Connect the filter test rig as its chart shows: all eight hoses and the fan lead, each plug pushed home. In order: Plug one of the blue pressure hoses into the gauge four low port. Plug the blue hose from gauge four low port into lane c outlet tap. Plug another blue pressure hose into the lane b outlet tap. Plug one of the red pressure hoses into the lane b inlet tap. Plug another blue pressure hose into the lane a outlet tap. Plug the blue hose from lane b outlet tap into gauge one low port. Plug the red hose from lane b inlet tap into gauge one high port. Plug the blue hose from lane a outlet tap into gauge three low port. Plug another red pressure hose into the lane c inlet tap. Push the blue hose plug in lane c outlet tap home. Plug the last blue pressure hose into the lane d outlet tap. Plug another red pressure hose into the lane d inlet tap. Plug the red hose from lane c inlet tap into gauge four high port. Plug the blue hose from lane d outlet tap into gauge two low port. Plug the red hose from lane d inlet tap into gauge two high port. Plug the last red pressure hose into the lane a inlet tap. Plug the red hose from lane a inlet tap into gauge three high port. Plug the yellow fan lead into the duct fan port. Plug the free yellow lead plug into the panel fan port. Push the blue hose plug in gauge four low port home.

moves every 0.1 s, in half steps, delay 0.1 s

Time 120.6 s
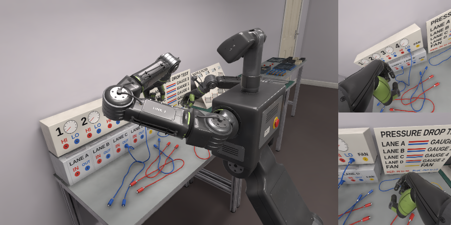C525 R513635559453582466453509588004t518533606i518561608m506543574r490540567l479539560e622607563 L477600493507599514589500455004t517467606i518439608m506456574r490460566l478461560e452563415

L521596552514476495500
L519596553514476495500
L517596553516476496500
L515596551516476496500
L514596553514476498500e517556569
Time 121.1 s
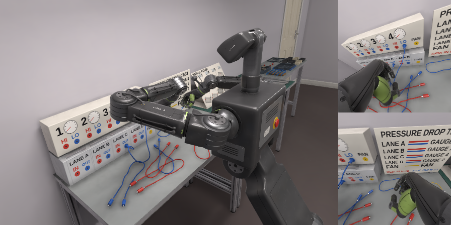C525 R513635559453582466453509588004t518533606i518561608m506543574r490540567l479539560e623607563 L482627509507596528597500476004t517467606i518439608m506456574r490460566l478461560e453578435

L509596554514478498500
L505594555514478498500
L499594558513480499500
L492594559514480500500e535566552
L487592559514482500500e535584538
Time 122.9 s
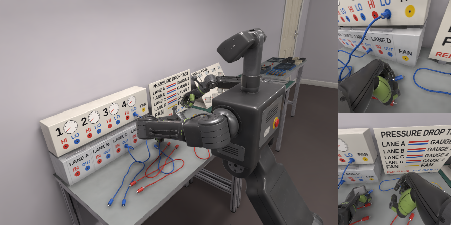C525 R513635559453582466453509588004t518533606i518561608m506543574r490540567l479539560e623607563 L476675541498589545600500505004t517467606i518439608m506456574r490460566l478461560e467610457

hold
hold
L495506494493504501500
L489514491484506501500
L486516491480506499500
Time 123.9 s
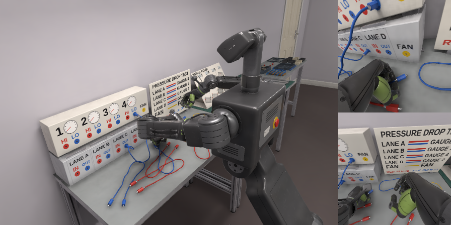C525 R513635559453582466453509588004t518533606i518561608m506543574r490540567l479539560e623607563 L471681538500595531600500500004t517467606i518439608m506456574r490460566l478461560e468611457

L497508503
L500504508
L501504507501500499500r500500501
L503504503
hold
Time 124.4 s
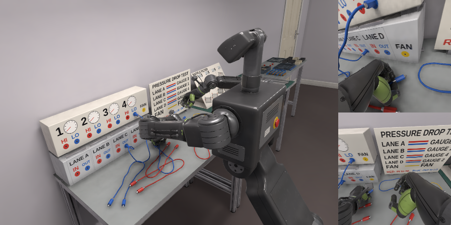C525 R514635559453582466453509588004t518533606i518561608m506543574r490540567l479539560e622607563 L471682540499595531600501500004t517467606i518439608m506456574r490460566l478461560e469611458

Lt500495500i500505500
hold
Li500505500
Lt501500498i501502498
Lt501496496i501506496m500500497r500499498l501500498
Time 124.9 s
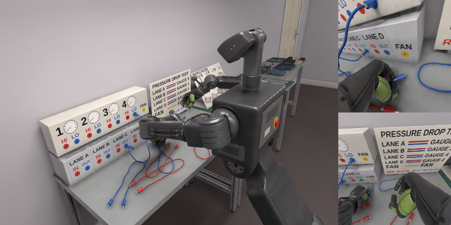C525 R513635559453582466453509588004t518533606i518561608m506543574r490540567l479539560e622607563 L471682540499595531600501500000t517464607i518442608m506456574r490460566l478461560e470611458

Lt501491494i502509494r500500497
Lt501489494i502509494m500500497r500500497l501500497e501494504
L503492497t501489495i502509495m500500497r500500497
L503476497m500500497r500500497l501500498
L499460499t501493497i501508497m500500497r500500497l501500498
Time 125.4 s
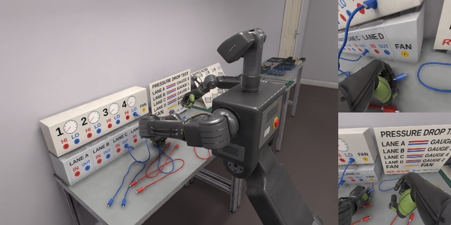C525 R513635559453582466453509588004t518533606i518561608m506543574r490540567l479539560e622607563 L471680540500595531600500500000t518461604i521445606m506456569r490460562l479461556e469609459

L500456497t500496499i499505499m500500497r500500497l500500498
L502472496t501497499i499504499m500500497l500500498
L500488497t501496498m500500497r500499497l500500498
Lt501495498i501505498m500500497l500499498
Lm500499498
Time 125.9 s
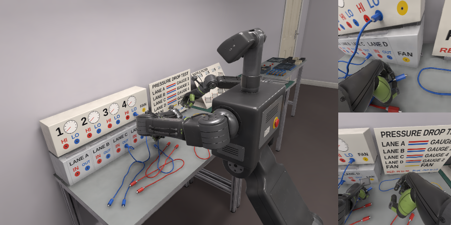C525 R513635559453582466453509588004t518533606i518561608m506543574r490540567l479539560e623607563 L471674540500595531600500500000t517462606i519445607m506456564r490460558l479460553e467607458

L502494496
L513478482m500499499r499499499l500499499
L522456465
L520428448t501494497i500506497r500499499l500499499e471460475
L511406435t501493496i500507496r500498499e463444463
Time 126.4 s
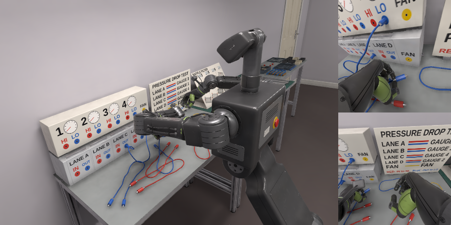C525 R513635559453582466453509588004t518533606i518561608m506543574r490540567l479539560e623607563 L475665534500595532600501500000t517463606i519445608m506455563r490459556l478459551e463602454

L497398429499498499500t501491496i501508496e458442449
L480400429499496496500t502490495i502509495e460444442
Re497502500 L464408427502488490500t502489494i502510494e460452428
L452418422505480482500t502488494i502511494e462466418
L439438420508472476500e464480405
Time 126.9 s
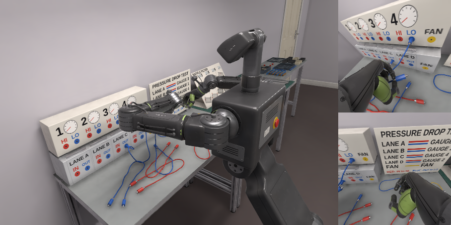C525 R513635559453582466453509588004t518533606i518561608m506543574r490540567l479539560e623606563 L469640514503594534599493508000t517462606i521446607m506455563r490457556l478458551e452588436

L429462421509466472500e468496398
L422492425511462471500i501511493e475510397
L420512432515460472500t502490495i501510495
L421540439516462474500t501494497i500506497
L423558446518462475500t501495498i500505498
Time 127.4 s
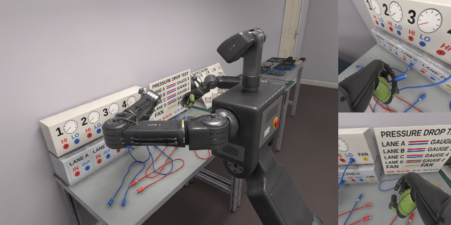C525 R513635559453582466453509588004t518533606i518561608m506543574r490540567l479539560e623607563 L449640496513586549586466538000t517462606i521445608m506455563r490457556l478458551e447592409

L428572455519464477500
L432580462519464479500
L436588472519466482500t501493497i501506497e507534461
L437590482519468485500t502492496i502508496
L439588494517472489500t502491495i502509495
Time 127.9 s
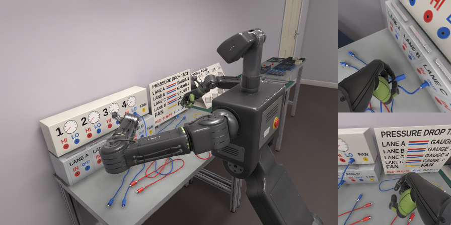C525 R513635559453582466453509588004t518533606i518561608m506543574r490540567l479539560e623607563 L430662488509574567561443555000t517462606i519445608m506455563r490457556l478458551e449603395

L446578504514476492500t502490494i502510494
L460556510510484493500t502488493i501511493
L474532513t502487493i501512493
L488514511
L496502504501498501500t502489494i501510494
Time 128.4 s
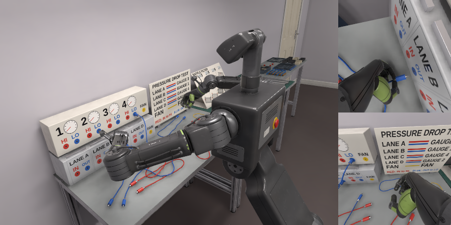C525 R513635559453582466453509588004t518533606i518561608m506543574r490540567l479539560e623607563 L419676490504568573551436557000t517462606i520446608m506455563r490457556l478458551e450610398

Lt501493497i500506497
L501496499500500500500t501494497i501505497
hold
L503498500
hold
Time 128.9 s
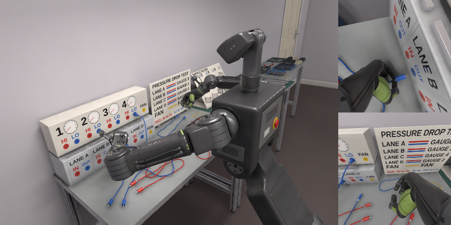C525 R513635559453582466453509588004t518533606i518561608m506543574r490540567l479539560e623607563 L419676490503568574551436557000t517462606i519445608m506455563r490457556l478458551e450610398

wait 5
L503498500
hold
L501498499
hold
L499498499
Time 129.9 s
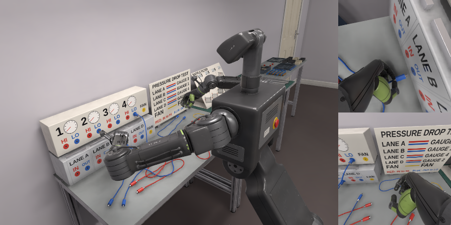C525 R513635559453582466453509588004t518533606i518561608m506543574r490540567l479539560e623607563 L419676490503568573551436557000t517462606i519445608m506455563r490457556l478458551e450610399

L493496501
L488494505
L486494505
L490494504
L494496503
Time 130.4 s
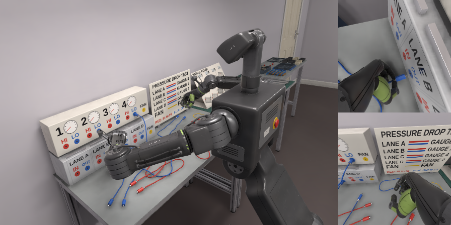C525 R513635559453582466453509588004t518533606i518561608m506543574r490540567l479539560e623607563 L417675492503568573551436557000t517462606i519445608m506455563r490457556l478458551e450610400

L496496504
L494498505
L494496505
L496492501
L496486498i501506497
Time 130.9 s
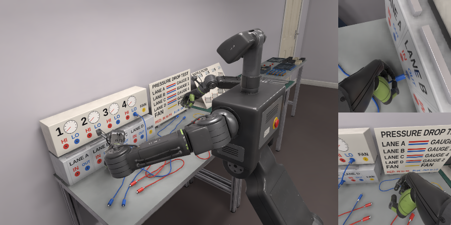C525 R513635559453582466453509588004t518533606i518561608m506543574r490540567l479539560e623607563 L415675493504568573551436557000t517462606i519445608m506455563r490457556l478458551e450610402

L496484498t502492496i502508496
L496488498t502491495i502509495
Lt502490495i502510494
L497492503t502489494i502512493
Lt502488493
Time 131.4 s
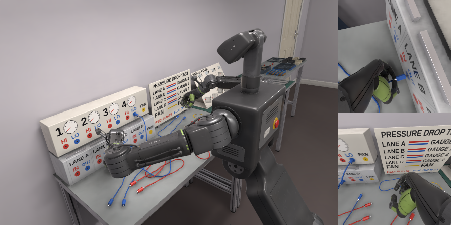C525 R513635559453582466453509588004t518533606i518561608m506543574r490540567l479539560e622607563 L415674492504568573551436557000t517461606i519445608m506455563r490457556l478458551e449610401

hold
Li503512493
hold
R501498499
hold
L496494501
L494494503
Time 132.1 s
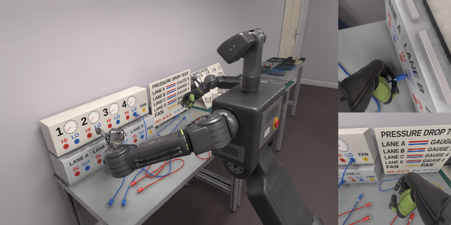C525 R513635559453582466453509588004t518533606i518561608m506543574r490540567l479539560e623607563 L415673492504568573551436557000t517461605i519445608m506455563r490457556l478458551e449609401

L491492508e498490510
L488490514
L487490515
L485490514
L485488516
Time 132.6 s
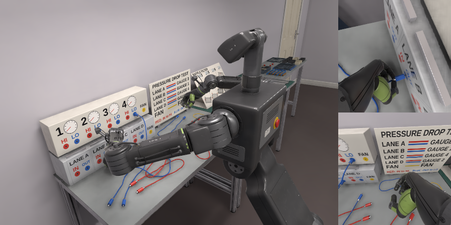C525 R514635559453582466453509588004t518533606i518561608m506543574r490540567l479539560e622607563 L414673493504568573550436558000t515461605i519445608m506455563r490457556l478458551e449609403

L484488518
hold
hold
L490492510
L496494501
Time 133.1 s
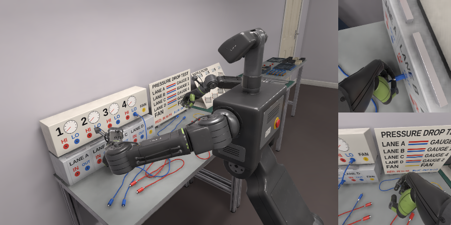C525 R514635559453582466453509588004t518533606i518561608m506543574r490540567l479539560e622607563 L413673494503568573550436558000t515461604i519445608m506455563r490457556l478458551e449609404

L500494497
L503496492
L505496490
hold
Lt502490495
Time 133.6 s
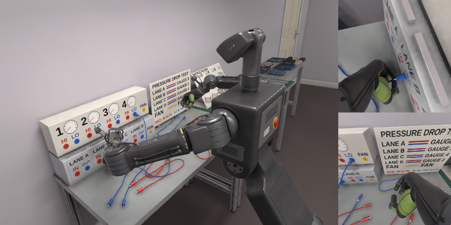C525 R513635559453582466453509588004t518533606i518561608m506543574r490540567l479539560e623607563 L414673493503568574551436557000t517461605i519445608m506455563r490457556l478458551e449609402

Lt502489494
hold
hold
L501498499
hold
hold
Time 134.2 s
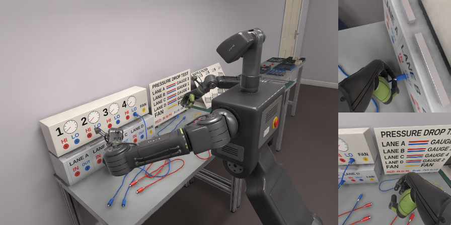C525 R513635559453582466453509588004t518533606i518561608m506543574r490540567l479539560e623607563 L414673493503568573551436557000t517461605i519445608m506455563r490457556l478458551e449609402

hold
L501498499
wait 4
Lt501494497i501506495m500500502r500501502l500501501
Lt501503500i500497498m500501507r500502506l501502505
Lt500509502i499491500m500503508r500504507l500501505
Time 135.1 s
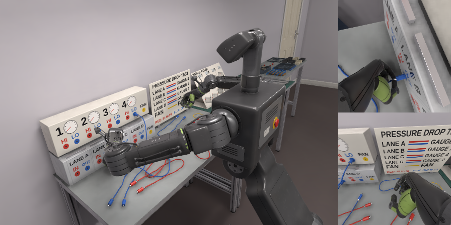C525 R513635559453582466453509588004t518533606i518561608m506543574r490540567l479539560e623607563 L414673493503568573551436557000t517461605i519444608m506456565r490458558l478460553e449609402

Lt500510502i499491500m500501508r500501507l501501504
Lr500500504l500500502
Lt500502500i500498500m500499503r500499503l500500502
Ll500500502
L502492496i500501500r500500501
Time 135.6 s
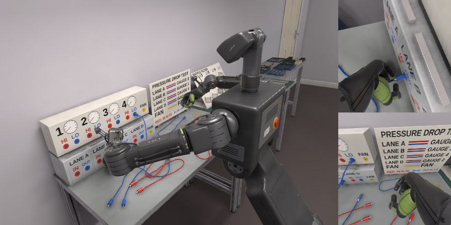C525 R513635559453582466453509588004t518533606i518561608m506543574r490540567l479539560e623607563 L414673493503568573551436557009t517470607i518435608m506457573r490460566l478460558e449609402

L506472483
L515446469l501500501
L534418469
L552402476
L567398490500502500500e498460474
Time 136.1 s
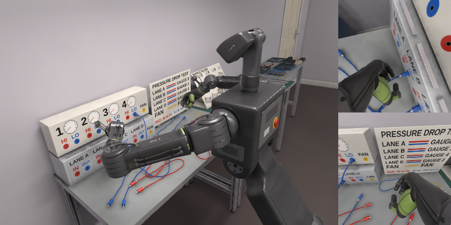C525 R513635559453582466453509588004t518533606i518561608m506543574r490540567l479539560e623607563 L420657487503568574551436557009t518470606i518436608m506457574r490460566l479460559e449602393

L578406499499506501500t500499500l500501500e497464491
L588416506494514505500t500496499i500504499r500500499e496466507
L593424509491524508500t500498500i500501500r500501500
L599438512488532511500t501496498i501505498m500500499r500500499l500500499
L603450516488536514500t500500501i500500501m500500501r500500501l500500501
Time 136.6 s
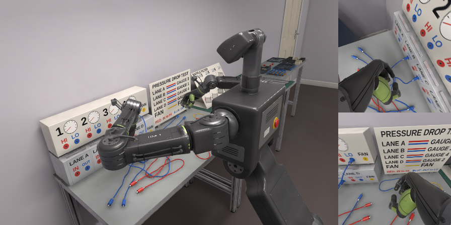C525 R513635559453582466453509588004t518533606i518561608m506543574r490540567l479539560e623607563 L447634489511573567567444550003t518467605i518439607m506457573r490460565l479461559e448593395

L604464521488538517500t500497499i500504499m500500499r500499499l500500499
L604478523488540517500t500502501i500500501m500500501r500500501l500500501
L602496525489542518500t500501500e498488565
L600510525492544521500i500499501e503490571
L595524526494544522500e503500571
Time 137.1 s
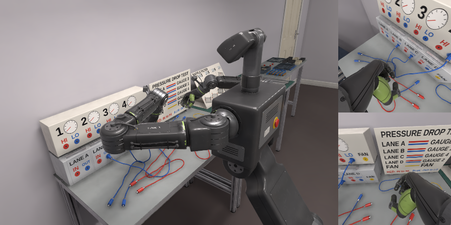C525 R513635559453582466453509588004t518533606i518561608m506543574r490540567l479539560e623607563 L472632495520581555588461527004t518467606i518439608m506457574r490460566l478461560e447589411

L591538527496544523500e507510575
L584550528496544523500
L575560531499544523500
L567570533502542523500
L560578532503540521500e525542559
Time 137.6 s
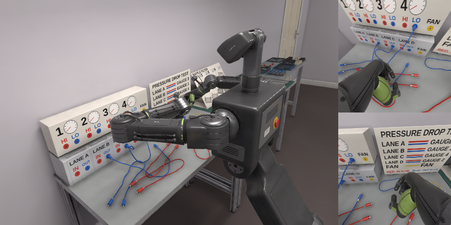C525 R513635559453582466453509588004t518533606i518561608m506543574r490540567l479539560e623607563 L493647504521588543598482488004t518467606i518439608m506457574r490460566l478461560e451596431

L548586534505538520500e521542546
L533590538506538519500e520542533
L516590540507534516500e516542520
L499580540507526513500e514538512
L488558531504514507500e507524504
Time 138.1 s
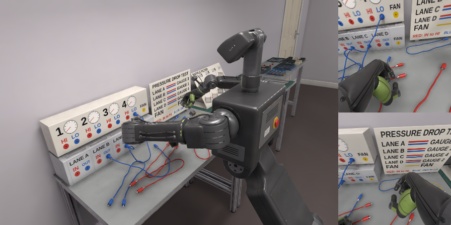C525 R513635559453582466453509588004t518533606i518561608m506543574r490540567l479539560e623607563 L501671515521589540590499457004t518467606i518439608m506457574r490460566l478461560e456607441

L484534521503506503500
L487514509
hold
hold
hold
hold
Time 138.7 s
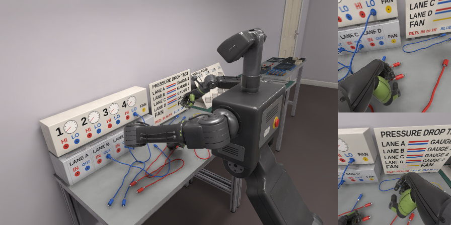C525 R513635559453582466453509588004t518533606i518561608m506543574r490540567l479539560e623607563 L499676518521589541589500454004t518467606i518439608m506457574r490460566l478461560e457609441

hold
hold
L497498497
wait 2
L497498497
L494504497
L490508498500502500500
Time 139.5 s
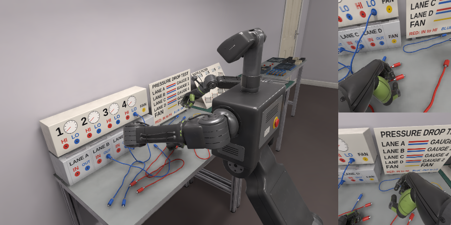C525 R513635559453582466453509588004t518533606i518561608m506543574r490540567l479539560e623607563 L498676518520589541589500455004t518467606i518439608m506457574r490460566l478461560e457609440

L489510497
L487510498500502500500
L489514500
L490516501
L493516501
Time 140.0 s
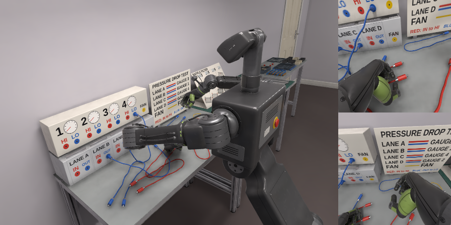C525 R513635559453582466453509588004t518533606i518561608m506543574r490540567l479539560e623607563 L495681518521589540588500453004t518467606i518439608m506457574r490460566l478461560e456611438

L496512501
L503506506
L507502510
L505500506
hold
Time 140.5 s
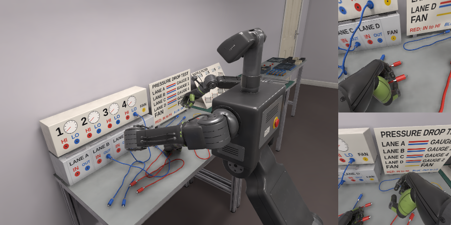C525 R514635559453582466453509588004t518533606i518561608m506543574r490540567l479539560e623607563 L495683520521589540588500453004t518467606i518439608m506457574r490460566l478461560e457612439

Lt500500501
Lt499496501i500505500
hold
Lt500496500i501505500
Lt500501500i500501500
Lt500497498i501505497m500500499r500500499l501500499
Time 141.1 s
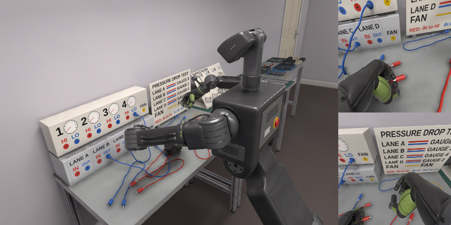C525 R514635559453582466453509588004t518533606i518561608m506543574r490540567l479539560e623607563 L495682520521589540588500453000t518465607i519443609m506457574r490460566l478461560e457612439

Lt501492495i502509494m500500497r500500497l501500497
Lt501488493i502512492
Lt501490495i502509495m500500497r500500497l501500497
L500490497t500495498i499505498m500500497r500500497l501499497e498490504
L500478497t501497499i497503499m500500497r500500497e496480504
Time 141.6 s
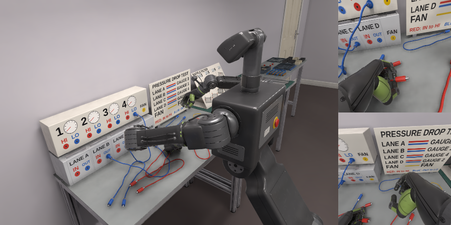C525 R513635559453582466453509588004t518533606i518561608m506543574r490540567l479539560e623607563 L495682520521589540588500453000t517463605i523446606m506457570r490460562l479461556e457612440

L501464499t501496499m500500497r500500497l500500498
L501456499m500500497r500500497l500500498
L500464497i500505498m500500497l500500498
L500482497
Lt501495498m500499497r500499498l500499499
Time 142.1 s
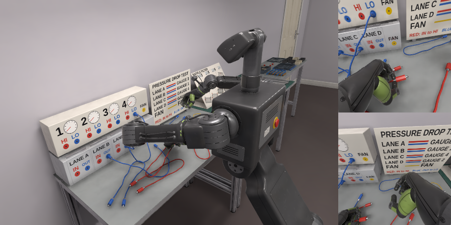C525 R513635559453582466453509588004t518533606i518561608m506543574r490540567l479539560e623607563 L495674520521589540588500453000t517464606i519446607m506457565r491460559l479460553e456607439

hold
L499498499
Lm500499499r499499499l500499499
L506488489
L516472474500498500500e494484497
L513450455499490496500r500498499e488472487
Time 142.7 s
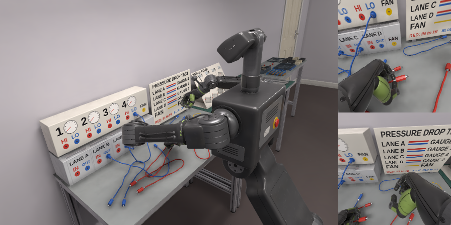C525 R513635559453582466453509588004t518533606i518561608m506543574r490540567l479539560e623607563 L496673519521589540588500453000t517464606i519446607m506455563r490459557l478459551e455605439

L501430439495478488500t501494497e481468471
L478424433493470484500e478464455
L457428433494464481500t501492497i501507497e472460438
L440438438495462480500t502491496i502508496e474464426
L427450442497460479500t502490495i502509495e479466419
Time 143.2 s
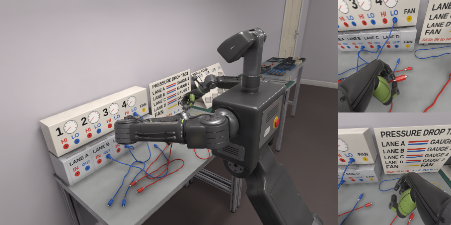C525 R514635559453582466453509588004t518533606i518561608m506543574r490540567l479539560e623606563 L491655503522588542596487477000t517463606i519446607m506455563r490457556l478459551e449596425

L418464445497460479500t502488494i502510494
L414472449498460477500t502487493i500511493
L408480451502460479500t502489495i500509495
L405496454502460479500t502491495e502494414
L405506457504460480500t501494498i501505498
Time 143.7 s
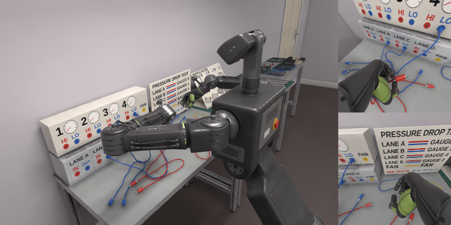C525 R513635559453582466453509588004t518533606i518561608m506543574r490540567l479539560e623607563 L469647489522584550593467513000t517463606i519447607m506455563r490457556l478459551e447592400

L405514460505462482500
L405526463505462482500
L406530467508462482500
L408538471510464485500
L408546474510466488500t502492496i501507496e506510478
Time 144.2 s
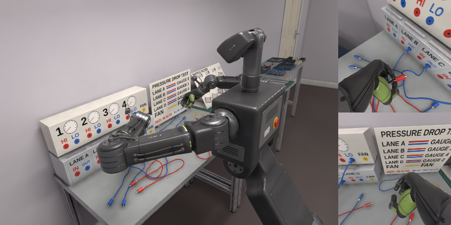C525 R513635559453582466453509588004t518533606i518561608m506543574r490540567l479539560e623607563 L442653480516577562575450542000t517464607i519446608m506455563r490457556l478459551e450596385

L409552481510468488500t502491495i502508495
L411556487510468488500t502490495i502509495
L415560494509472489500t502488494i502510494
L422560504507478493500t502487493i500511493
L439548513504486496500
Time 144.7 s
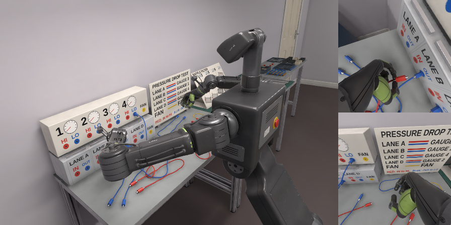C525 R513635559453582466453509588004t518533606i518561608m506543574r490540567l479539560e623607563 L417669477506569572555437556000t517463606i520447608m506455563r490457556l478459551e450601388

L458532517
L480516513501498501500
L494504505
L501500501t502489494i502510494
Lt502493497i502507497
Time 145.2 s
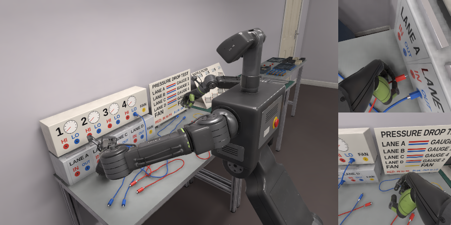C525 R513635559453582466453509588004t518533606i518561608m506543574r490540567l479539560e623607563 L408675480503568574551436557000t517463606i519447607m506455563r490457556l478459551e450604393

Lt502494497i501505497
hold
hold
hold
hold
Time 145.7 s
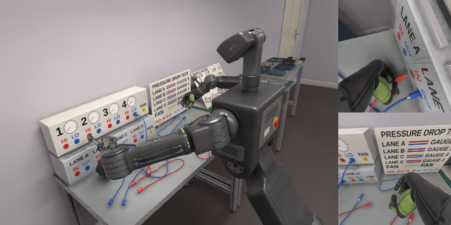C525 R513635559453582466453509588004t518533606i518561608m506543574r490540567l479539560e623607563 L409676480503568574551436557000t517463606i519446608m506455563r490457556l478459551e450604393

L503496500
hold
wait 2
L497496506
L494494511
L491494514
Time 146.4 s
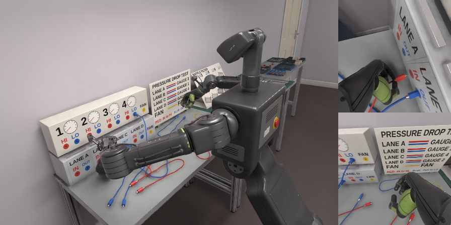C525 R513635559453582466453509588004t518533606i518561608m506543574r490540567l479539560e623607563 L408675481503568574551436557000t517463606i519446607m506455563r490457556l478459551e449604394

L491496511
L493494504
L496490498
L496486496
L496486498t501492496i501507496e497486503
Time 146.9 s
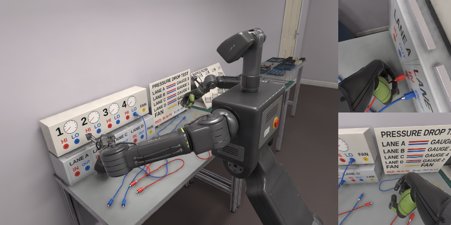C525 R513635559453582466453509588004t518533606i518561608m506543574r490540567l479539560e623607563 L406674482503568573551436557000t517463606i519446608m506455563r490457556l478459551e449604396

L496488501t502491496i502508496e497488506
Lt502490495i502510495e500500503
Lt502489494i502511494
Lt501488493i501512492
Li501513492
